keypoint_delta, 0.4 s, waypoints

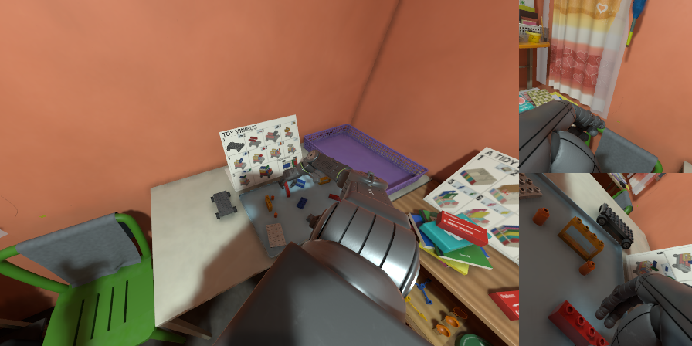R 138 643 577, -7 99 12, -99 -6 -9, 26, tips 13 20 105, 20 60 105, 5 59 105, -8 34 55, -18 33 50. L -509 227 -102, 20 60 78, 97 1 -25, 81, tips 13 10 103, 18 -89 104, 3 -89 105, -11 -90 102, -24 -88 86. Base. Head -50 44. Camera 1426, 0 69 72, 100 0 0

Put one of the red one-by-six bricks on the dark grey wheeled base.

R499511500488499499514501501t500507500i500493500m500492500r500500501l500500500 L500500500 B500500500
